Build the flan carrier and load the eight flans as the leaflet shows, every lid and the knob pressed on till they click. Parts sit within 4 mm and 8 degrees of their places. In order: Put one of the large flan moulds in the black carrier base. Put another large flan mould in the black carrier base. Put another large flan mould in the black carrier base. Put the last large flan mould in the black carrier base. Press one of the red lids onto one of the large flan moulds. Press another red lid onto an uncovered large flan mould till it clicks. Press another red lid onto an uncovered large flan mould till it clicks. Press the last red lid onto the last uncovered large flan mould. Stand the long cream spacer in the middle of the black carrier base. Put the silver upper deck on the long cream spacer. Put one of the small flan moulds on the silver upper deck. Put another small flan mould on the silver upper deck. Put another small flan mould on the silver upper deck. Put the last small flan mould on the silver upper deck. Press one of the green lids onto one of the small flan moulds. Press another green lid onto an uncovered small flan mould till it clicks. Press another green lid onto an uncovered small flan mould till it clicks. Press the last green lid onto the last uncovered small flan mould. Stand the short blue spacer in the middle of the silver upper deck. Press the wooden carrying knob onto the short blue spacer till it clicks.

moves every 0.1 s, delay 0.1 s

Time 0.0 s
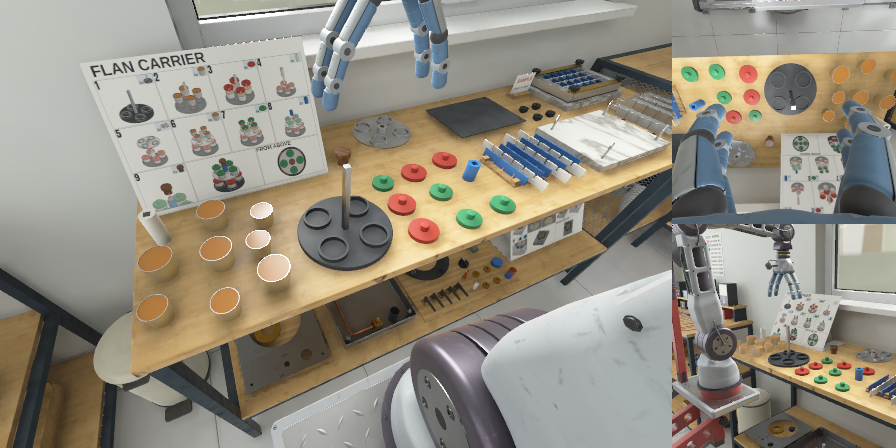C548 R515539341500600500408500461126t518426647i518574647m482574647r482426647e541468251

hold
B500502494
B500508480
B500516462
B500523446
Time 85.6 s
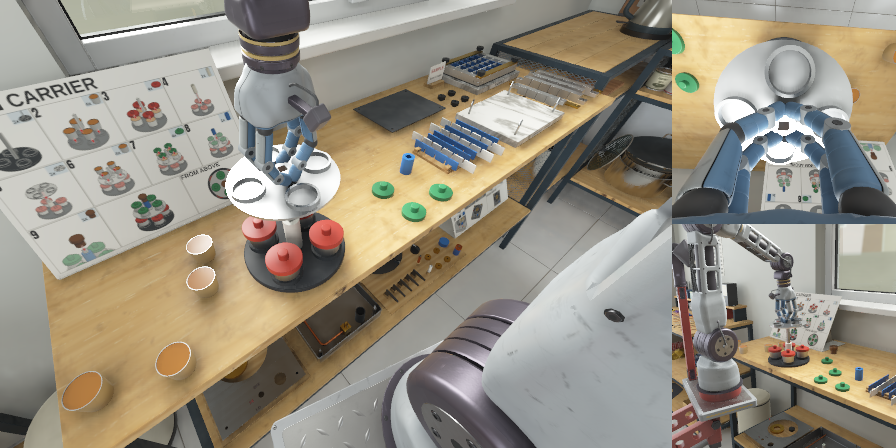C548 R482568336493599508426500433000t519496646i518507646m482509646r482490646e538467262

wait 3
R499500501499498499500
R499501501498496499500
R499502501
R500502500
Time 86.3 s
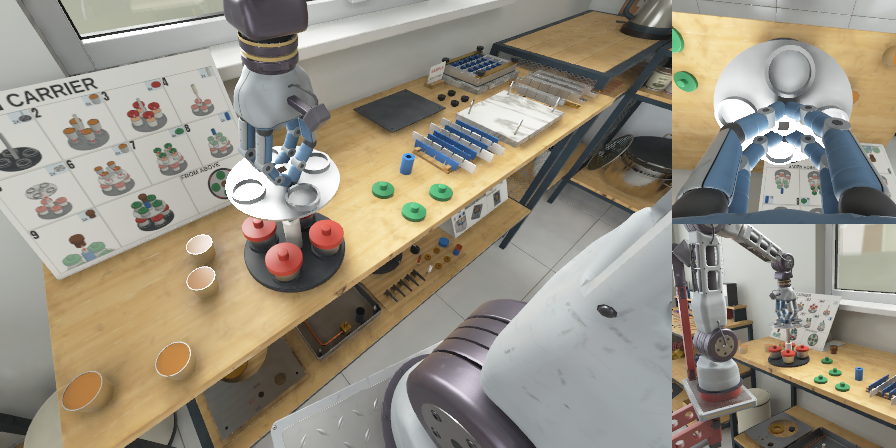C548 R481569336494600506428500431000t519496646i518507646m482509646r482490646e537467263

R500504500
R500505500
R500507500500499500500
R500508500
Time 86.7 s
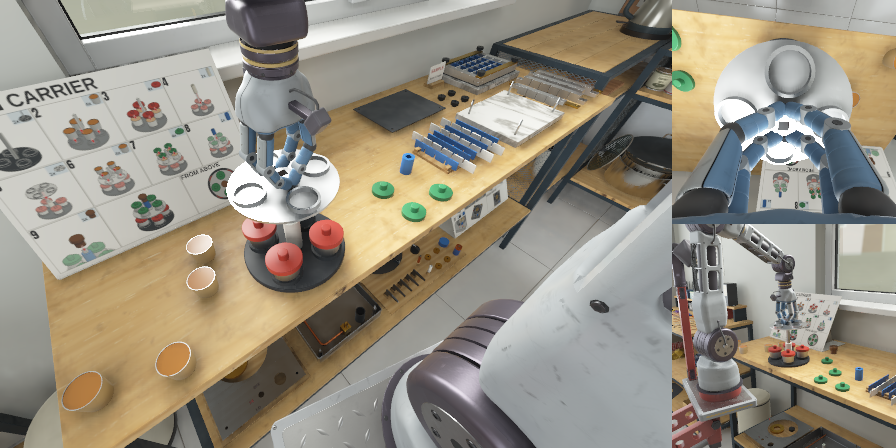C548 R481570336494600506428499430000t519496646i518507646m482509646r482490646e536467264

R500506500
hold
hold
R500509500
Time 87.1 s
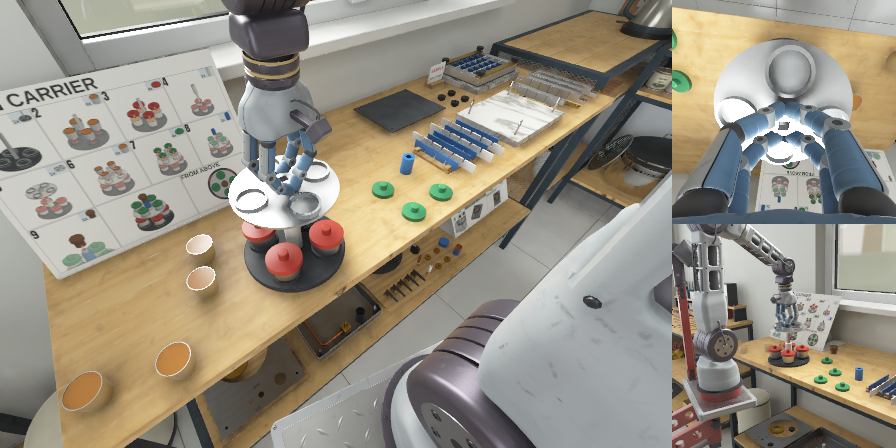C548 R481573336494600505429499429000t519496646i518507646m482509646r482490646e536467265

R500519500
R500529500
R500532500
R500530500
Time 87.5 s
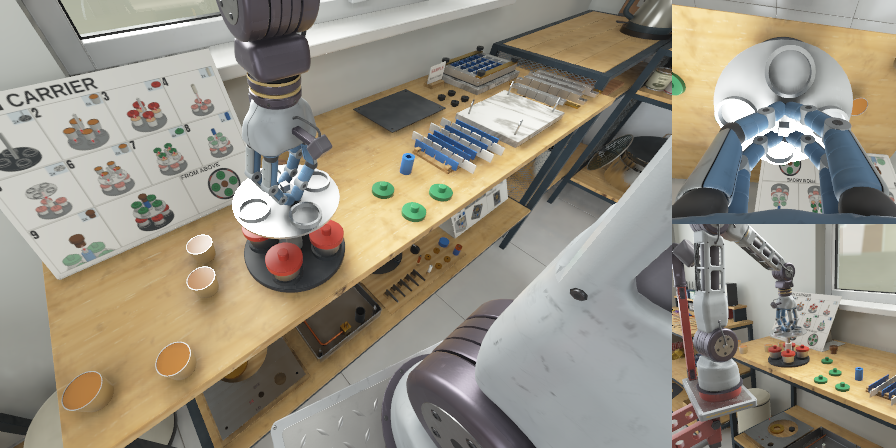C548 R481581336494600505429499429000t519496646i518507646m482509646r482490646e532468270

R500523500
R500514500
R500507500
hold
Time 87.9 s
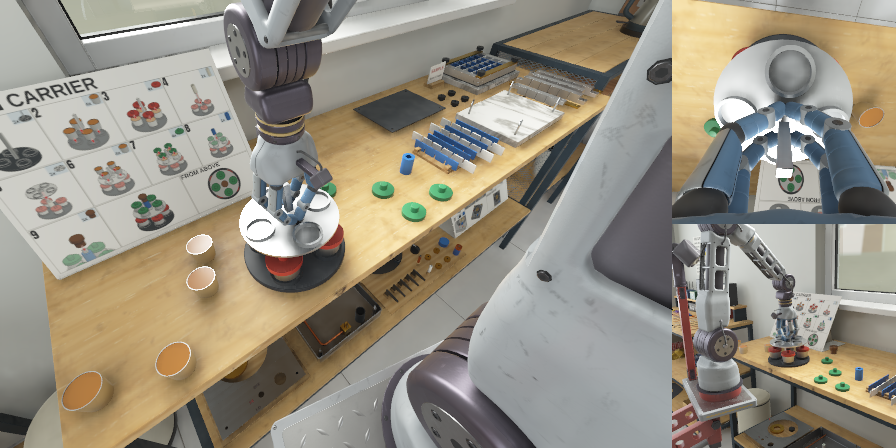C548 R481590336494600505429499429000t519496646i518507646m482509646r482490646e530468273

R500500500
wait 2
Rt499509495i500485492m500485492r500516492
Rt499494499i500500498m500500498r500501497
R500499500t499478501i500518500m500517500r500484500
R500496500t499477501i500525501m500523501r500478501
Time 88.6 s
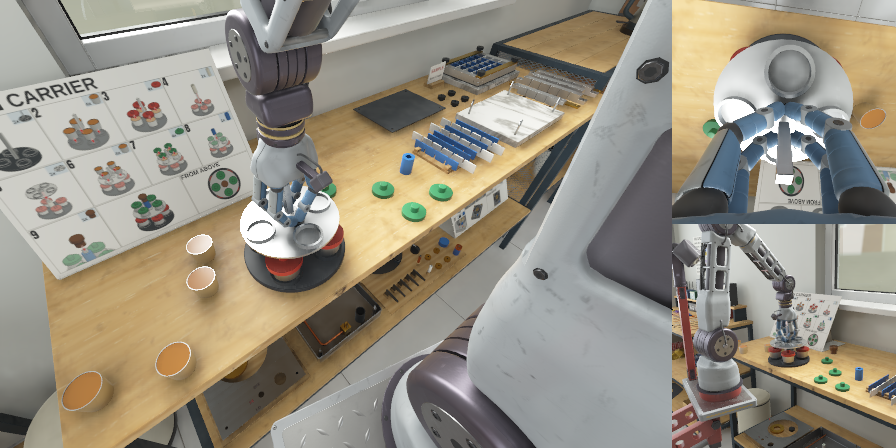C548 R481590336494600505429499430005t519489645i518510645m482512645r482487645e529468274

R500486500t499474501i500527501m500524501r500477501
R500476500t500488500i500514500m500512500r500487500
R500463500t500496500i500504500m500504500r500496500
R499455500
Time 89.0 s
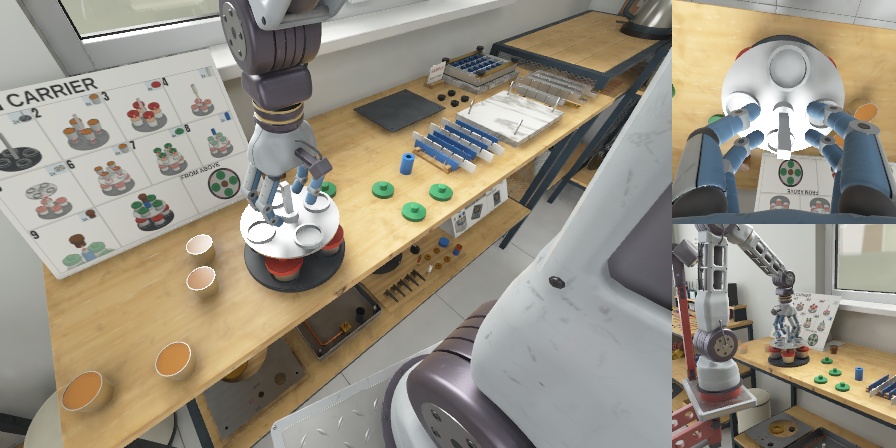C548 R481584336494600506429499429052t518466647i518534646m482533646r482467646e531468271

R496455498500501499500
R490463495499502499500
R480479492499502499500
R470495490499502499500
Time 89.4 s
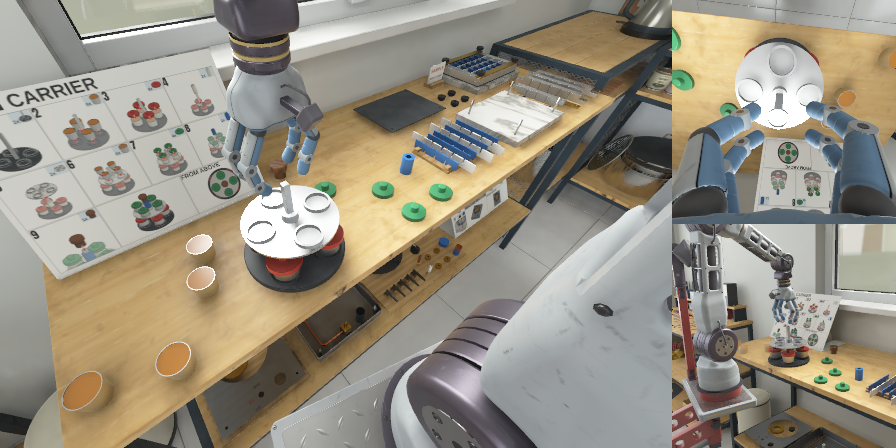C548 R477566334494600505428500431049t518467647i518533646m482533646r482467647e536467264

R461512490498503498500
R456522491498504499500
R455530494498504499500
R457533496498503499500
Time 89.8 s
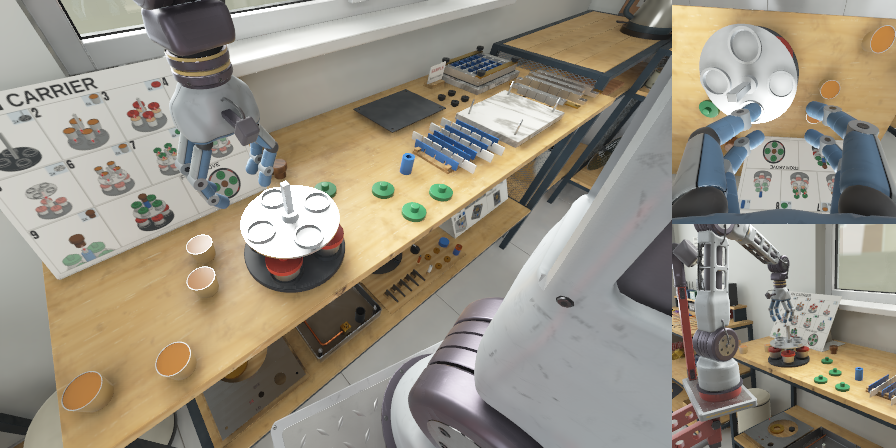C548 R461574331497600503425500434049t518467647i518533646m482533646r482467647e526468273

R459536499498503499500
R462537500499504499500
R465540501499504499500
R469542502
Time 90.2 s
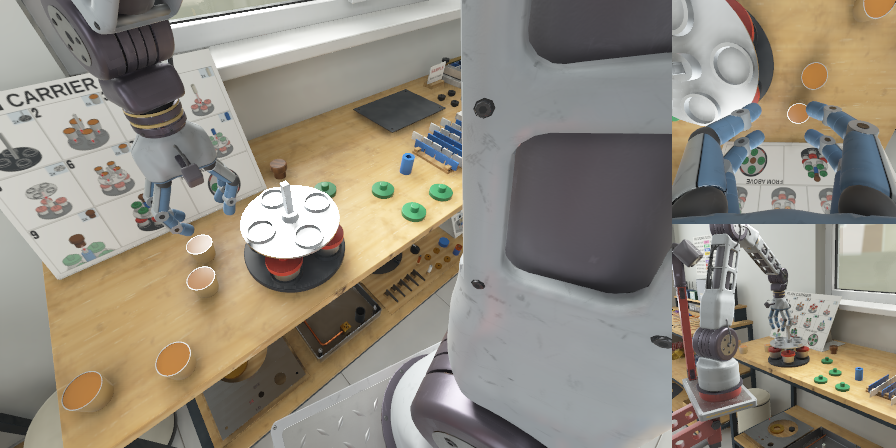C548 R445589331500600501421501438049t518467647i518533646m482533646r482467647e509473284

R478538502499502500500
R487531501
R495519500
R498510500
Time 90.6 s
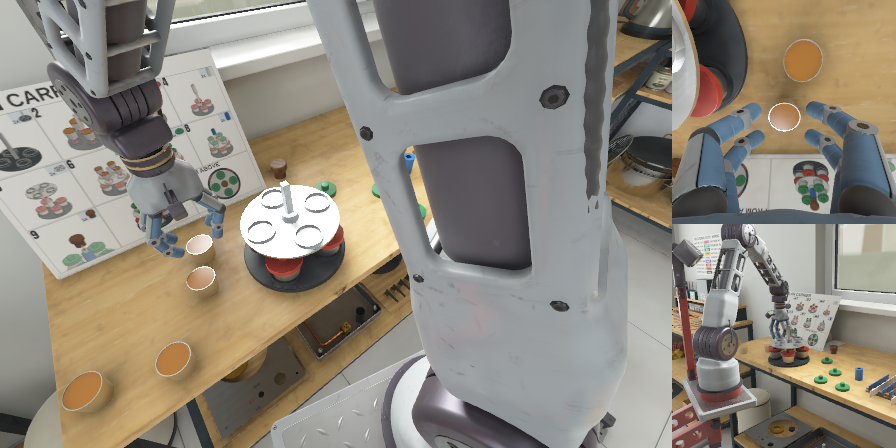C548 R439601331501600500420501440049t518467647i518533646m482533646r482467647e499478289

R500503500
R500502500
hold
hold
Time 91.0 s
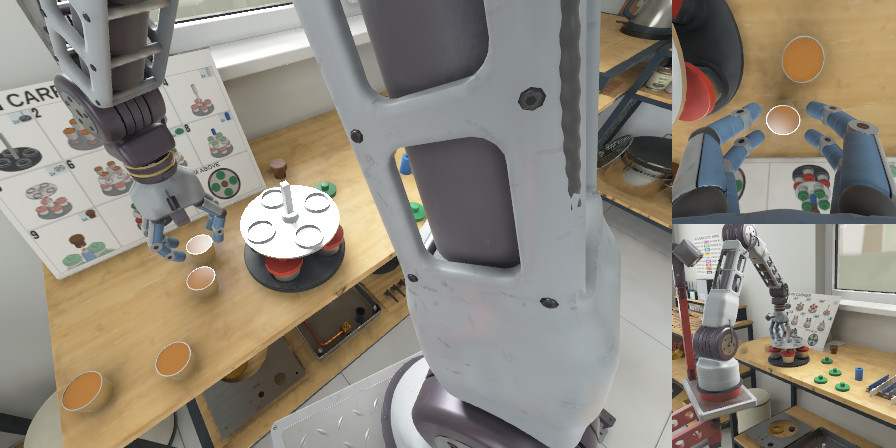C548 R439603331500600500420500440049t518467647i518533646m482533646r482467647e498479290

hold
R499506504t500504500i500497500m500497500r500504500
R498511507499500500500t500507500i500493500m500493500r500507500
R498516506t500510500i500490500m500490500r500510500
R499515502t500511500i500489500m500489500r500511500
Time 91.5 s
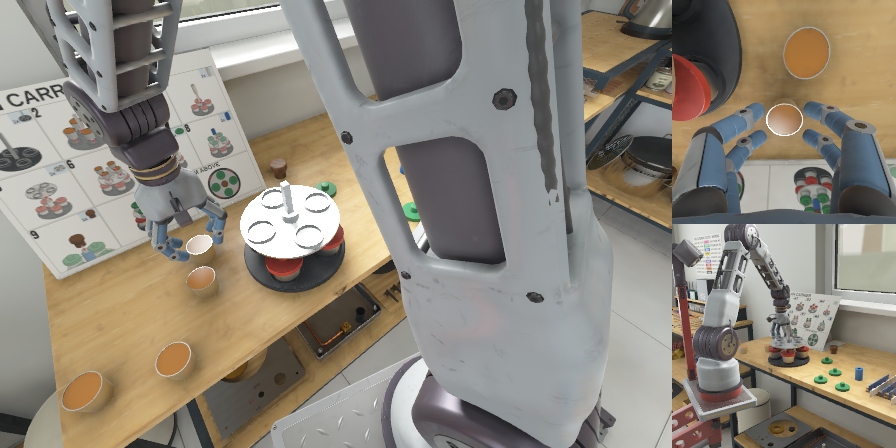C548 R438605333500600500420500440040t518472647i518529646m482529646r482472647e496480292

R500511500t500511500i500489500m500488500r500512500
Rt500502500i500502500m500495500r500505500
R500501500t500503498i500495498m500495498r500505498
Rt500507496i500488495m500489495r500511495
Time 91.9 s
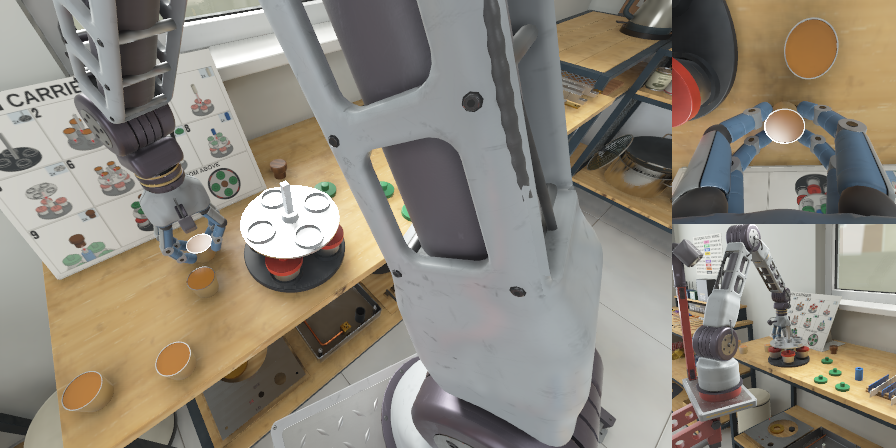C548 R438609333500600500420500440028t519479647i518523647m482522647r482479647e494481294

Rt500510496i500484495m500486494r500514494
Rt500507498i500489497m500489497r500511497
Rm500490497r500510497
R501494501
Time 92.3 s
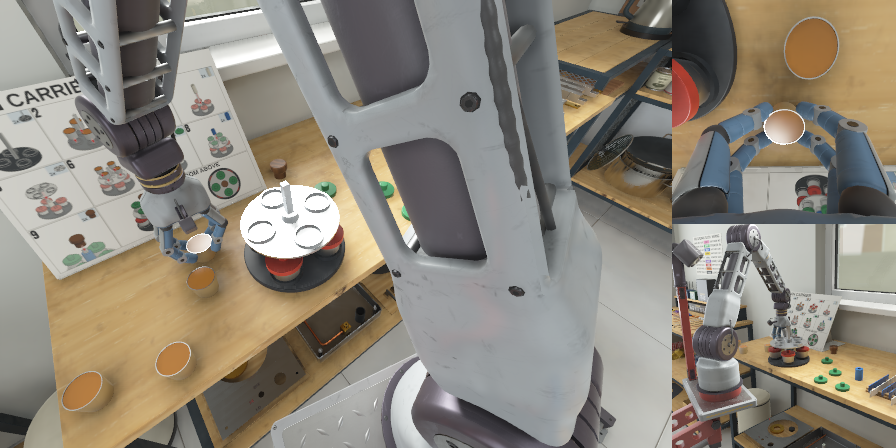C548 R438609333500600500420500440025t519480646i518521646m482521646r482479646e494481294

R502484503
R508471508
R516462515
R525457520
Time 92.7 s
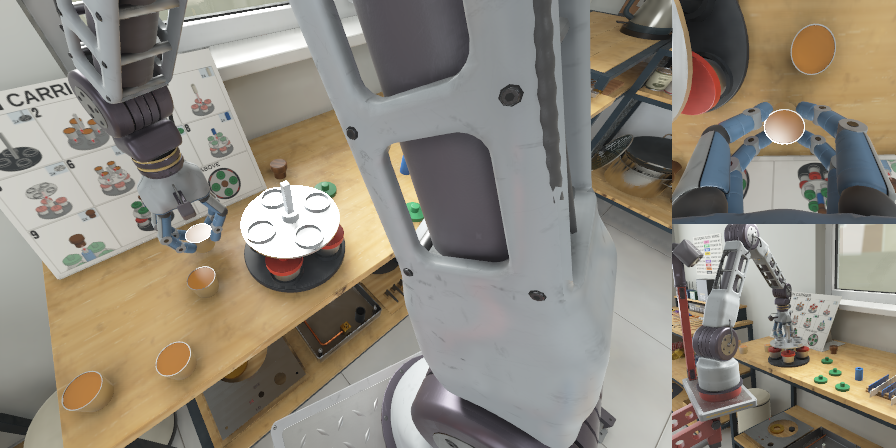C548 R440601335500600500420500440025t519480646i518521646m482521646r482479646e497479292

R531458521
R535460521t499508497i500488496m500488496r500512495
R539464520t499509497i500486496m500487496r500514495
R542470518t499510496i500484495m500485495r500516494
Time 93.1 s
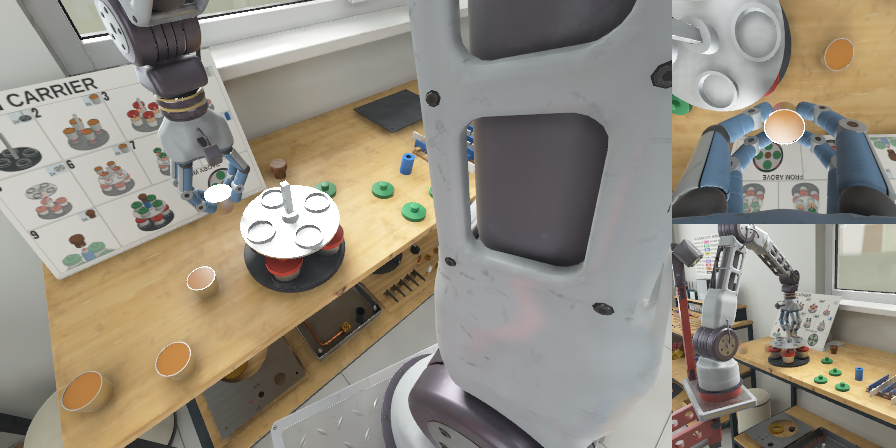C548 R453585344500600499420499440025t519481646i518521646m482521646r482480646e510474288

R545479516t500508497i500487496m500487496r500513496
R539491513t500509497i500486495m500486495r500514495
R527504508501500499500t500510497i500485495m500485495r500515495
R513510503
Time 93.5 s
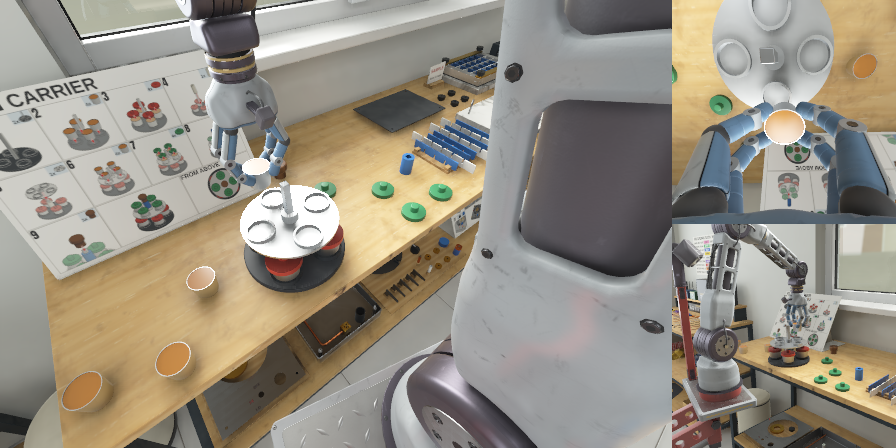C548 R469578349500600499420499440024t519481646i518521646m482521646r482480646e520471284

R505509501t499506498i500490497m500490497r500510497
R501505500
R499503500
hold
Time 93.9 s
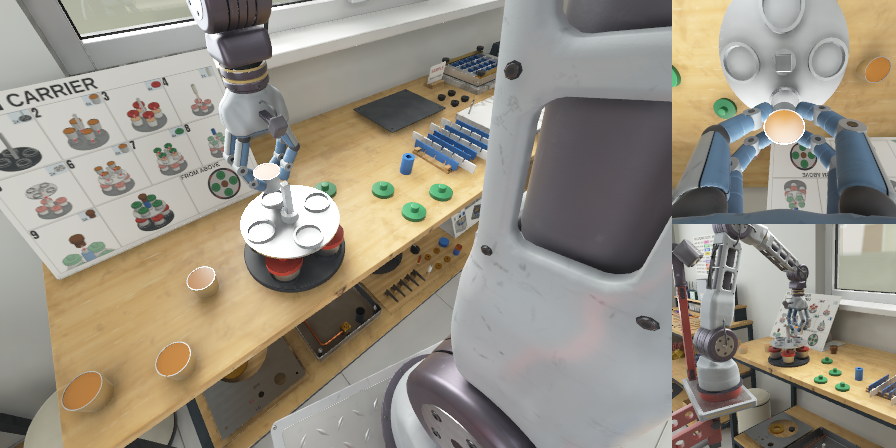C548 R472581350500600500420500440025t519480646i518521646m482521646r482479646e521471285

hold
hold
R502501497
R503503495
R503504494
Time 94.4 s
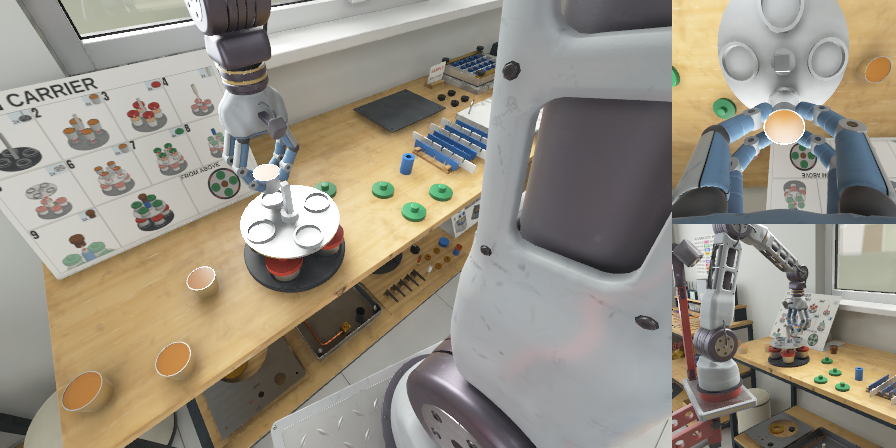C548 R472581349500600500420500440025t519480646i518521646m482521646r482479646e521471284

R502505496
R501507498
R500509499
R500510500
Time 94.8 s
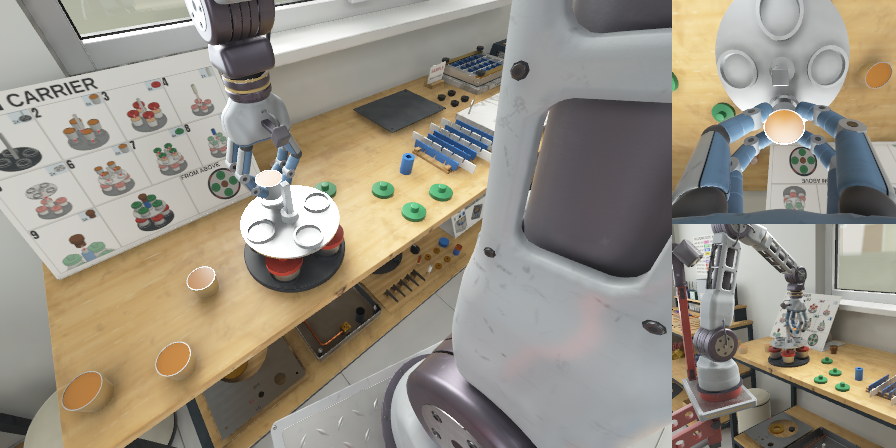C548 R473584348500600500420500440025t519480646i518521646m482521646r482479646e521471284

R500509500
R500506500
hold
hold
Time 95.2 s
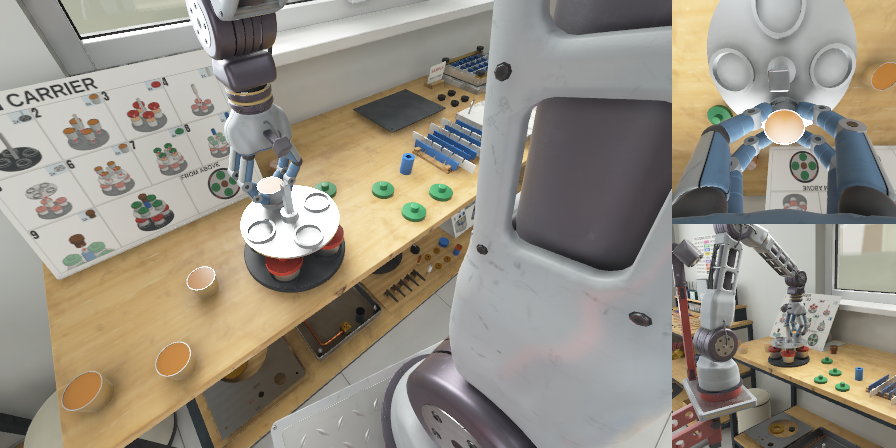C548 R472587348500600500420500440025t519480646i518521646m482521646r482479646e520471286

R500501500
hold
Rt500503499i500495499m500495499r500505499
R500500500t500499500i500499500m500499500r500501500
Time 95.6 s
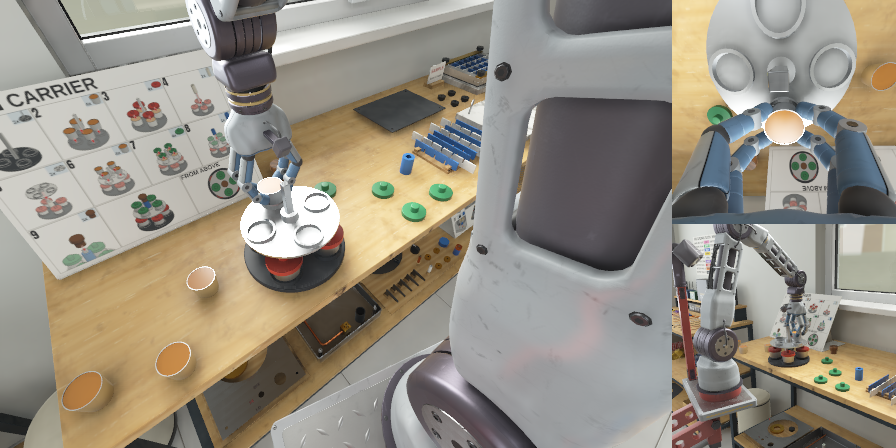C548 R472587348500600500420500440025t519480646i518521646m482521646r482479646e520471285

R500499500i500501500m500501500r500499500
hold
R500499500t500499500i500501500m500501500
R500498500i500501500m500501500r500499500
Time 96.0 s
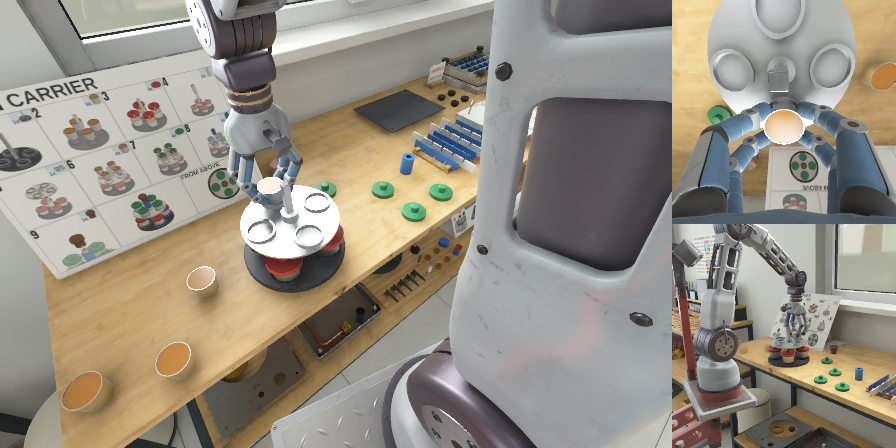C548 R473587348500600500420500440028t519479646i518523646m482522646r482478647e520471285

R500492499t500494500i500505500m500505500r500495500
R498482498t500489500i500510500m500510500r500490500
R492476491i500510500m500510500
R482478480t500495500i500505500m500505500
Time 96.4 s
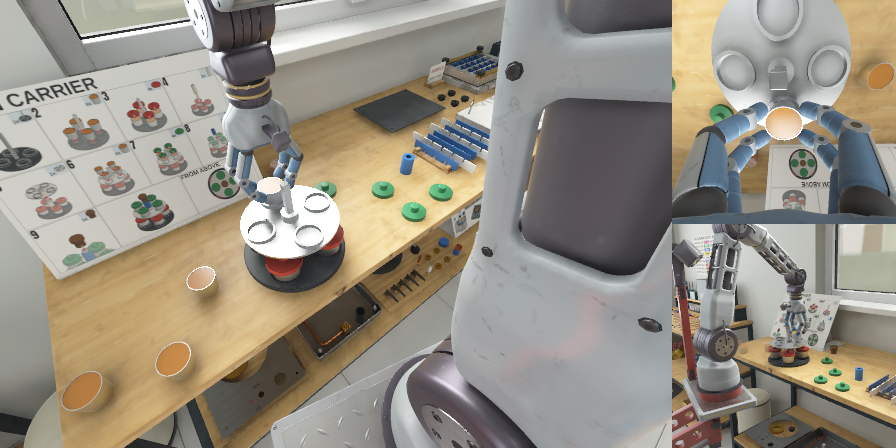C548 R472583347500600500420500440039t519473646i518527646m482527646r482473647e521470284

R474487467
R471497457
R474508450
R478515447
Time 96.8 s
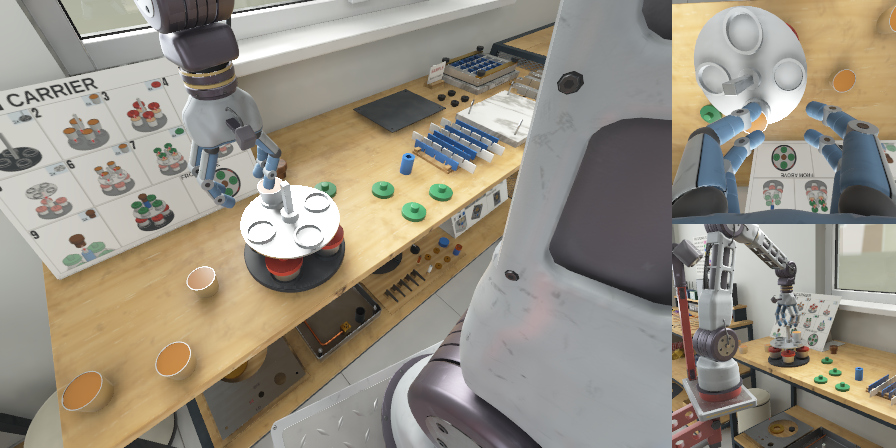C548 R463577336501600501420501440049t519468646i518532646m482532646r482467647e522469278

R482519446
R485521445499500501500
R486522446
R487522446
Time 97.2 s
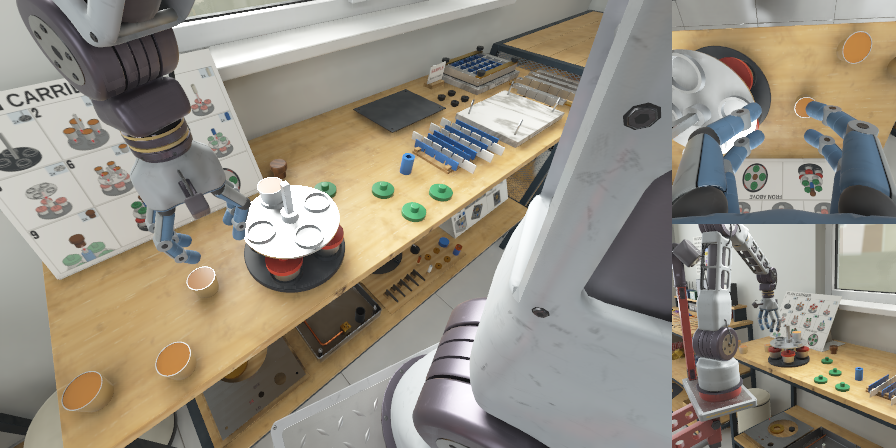C548 R455584314501600501420501440049t519468646i518532646m482532646r482467647e522469273

R486524447
R485525447
R484526455
R487525466
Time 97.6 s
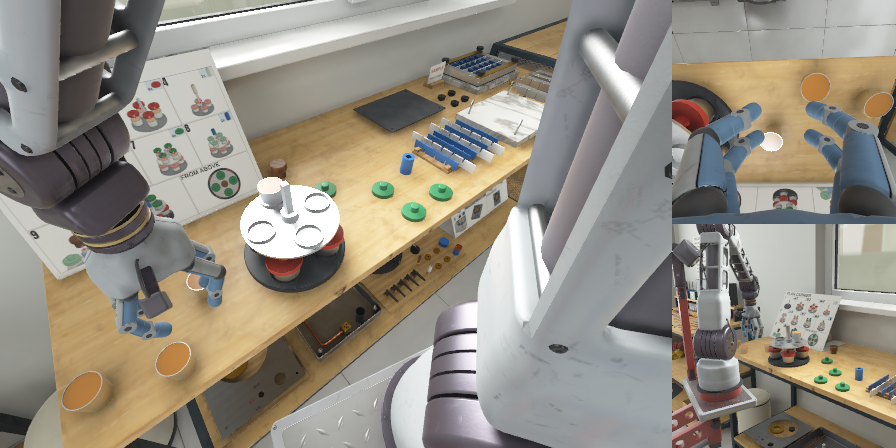C548 R449594293500600501420501440049t519468646i518532646m482532646r482467647e517469270

R491522480
R496514491
R499507498
hold
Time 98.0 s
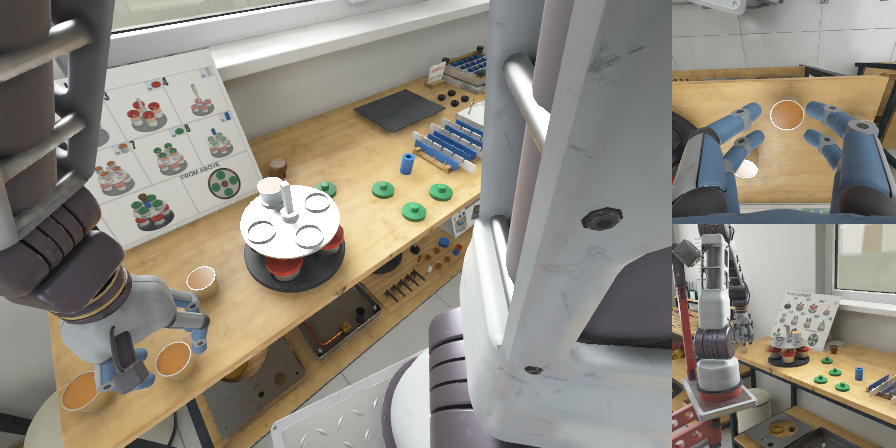C548 R445602283500600500420500440049t519468646i518532646m482532646r482467647e509471269

R500501500
hold
hold
R498507501t500503500i500497500m500497500r500504500
R496515501t500507500i500493500m500493500r500507500
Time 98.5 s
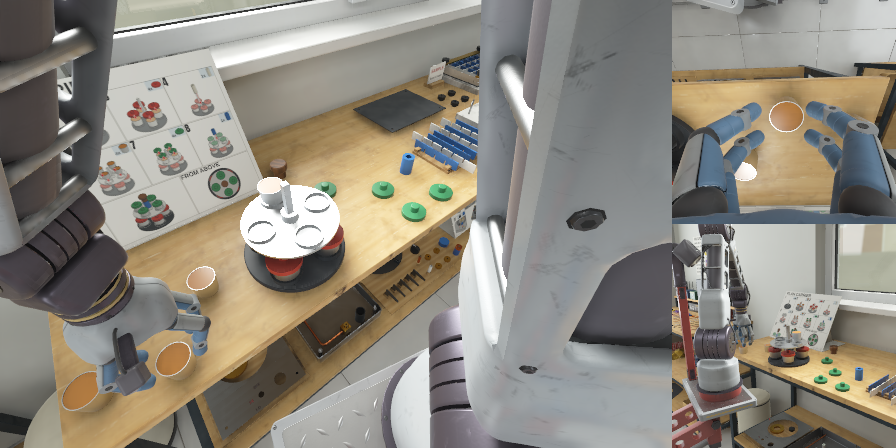C548 R445603283500600500420500440049t519468646i518532646m482532646r482467647e509471269

R497518500t500510500i500490500m500490500r500510500
R499514500t500511500i500489500m500489500r500511500
R500508500t500511500i500489500m500488500r500512500
Rt500501499i500498499m500498499r500502499
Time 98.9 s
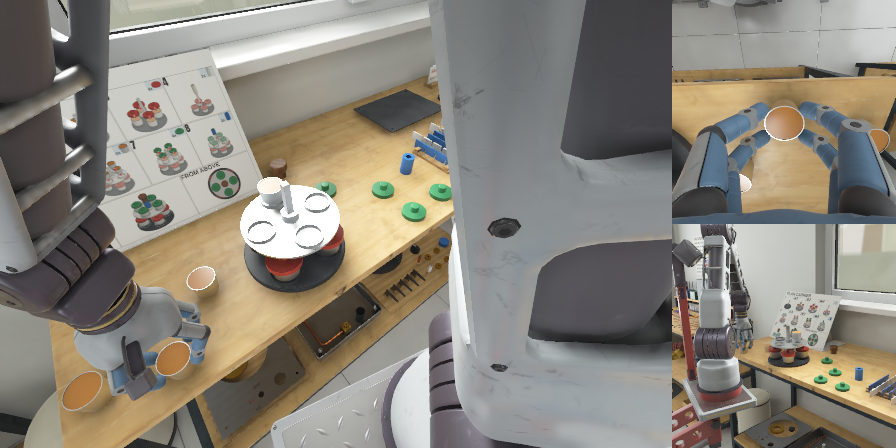C548 R444608283500600500420500440031t519477647i518524647m482523647r482476647e503473271

Rt500502498i500494497m500494497r500506497
Rt500507496i500488495m500488495r500511495
Rt500505498i500492497m500492497r500508497
hold
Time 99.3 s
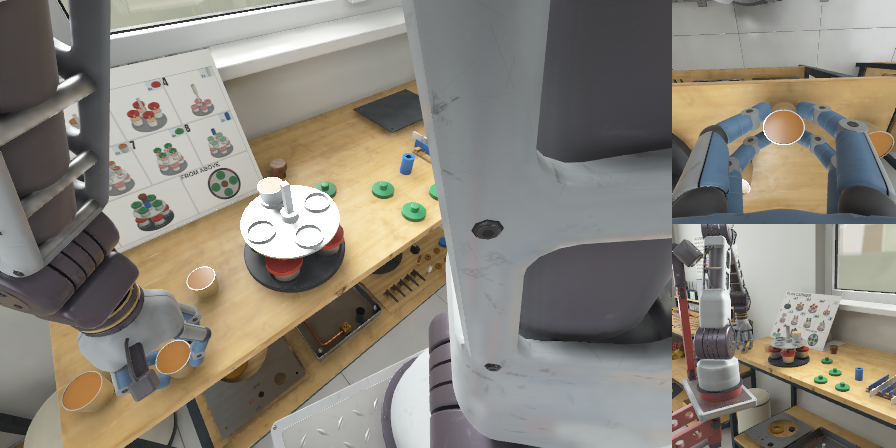C548 R444609283500600500420500440026t519479646i518521645m482520646r482479646e503473271

hold
R502489502
R505479505
R514470515
R523469525
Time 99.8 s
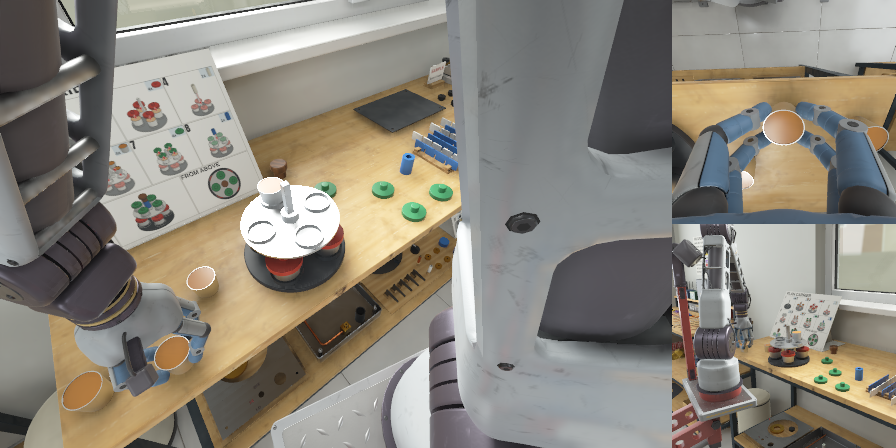C548 R445605284500600500420500440026t519479646i518521645m482520646r482479646e507472270

R530469532
R532472535t499506498i500491497m500491497r500510496
R534474537t499508498i500489497m500489497r500512496
R535476537t499508497i500488496m500489496
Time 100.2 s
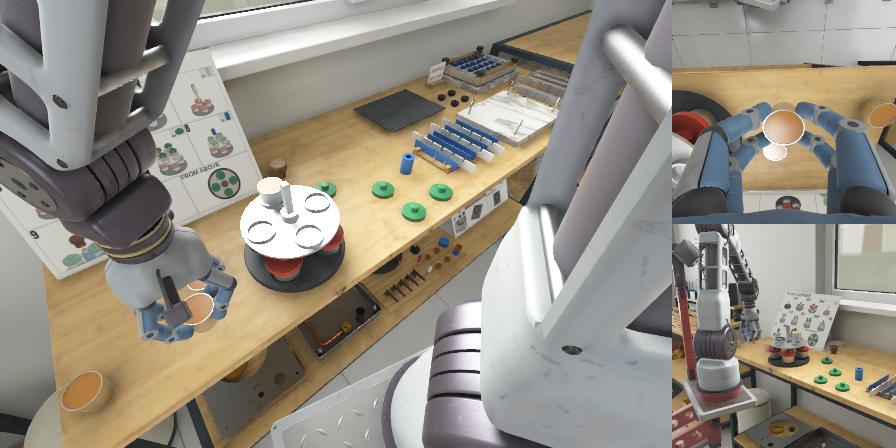C548 R458592297499600500420499440026t519479646i518521645m482520645r482479646e526468269

R536477537t500508497r500512496
R536478537m500488496
R537480538
R537483538
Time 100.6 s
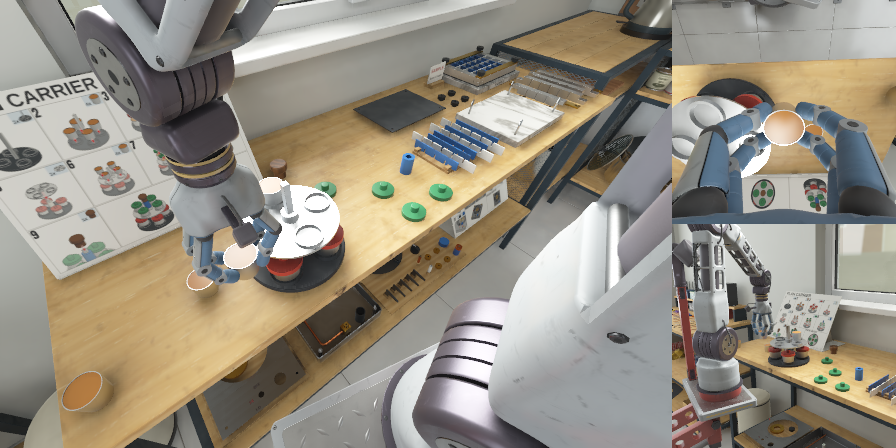C548 R472583312499600499420499440025t519480645i518521645m482520645r482480645e536467264

R537487536
R535491532
R525499523
R515507514
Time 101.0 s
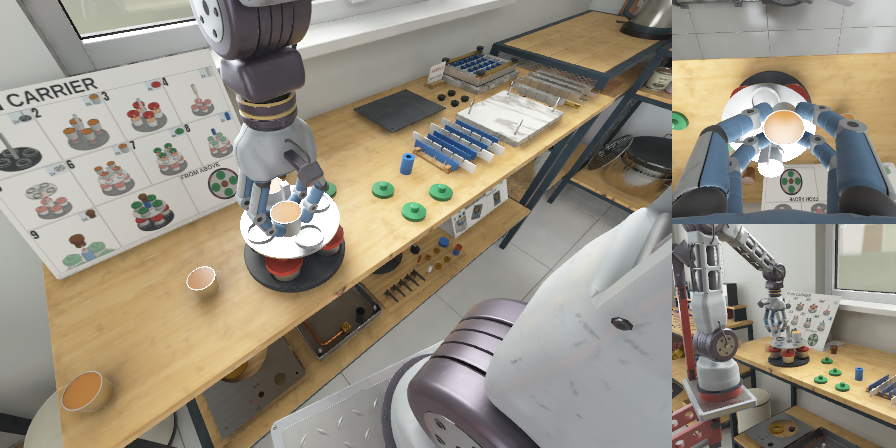C548 R485578324499600499420499440025t519480645i518521645m482520645r482480645e538467262

R506509506
R502506502t499504499i500493498m500494498r500507498
R500503500
R500503500
